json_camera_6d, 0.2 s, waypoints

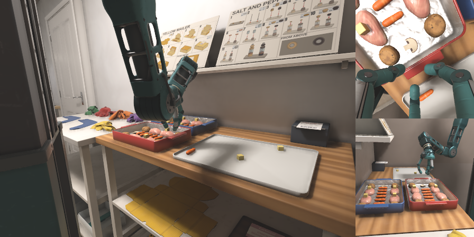R -21 28 766, 6 94 34, 97 2 -23, 39, tips 0 -27 153, 24 14 152, -24 14 152. Base. Camera 270, -5 -98 -19
{"arm": {"position": [-0.021, 0.028, 0.766], "rotation": [0.220, -0.341, 0.914, 0.974, 0.017, -0.228], "gripper": 0.039, "thumb": [0.000, -0.027, 0.153], "index": [0.024, 0.014, 0.152], "middle": [-0.024, 0.014, 0.152]}, "base": [0.000, 0.000, 0.000]}

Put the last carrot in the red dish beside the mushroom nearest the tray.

{"arm": {"position": [0.016, 0.045, 0.722], "rotation": [0.430, -0.278, 0.859, 0.901, 0.068, -0.429], "gripper": 0.039, "thumb": [0.000, -0.028, 0.152], "index": [0.024, 0.014, 0.152], "middle": [-0.024, 0.014, 0.152]}, "base": [0.000, 0.000, 0.000]}
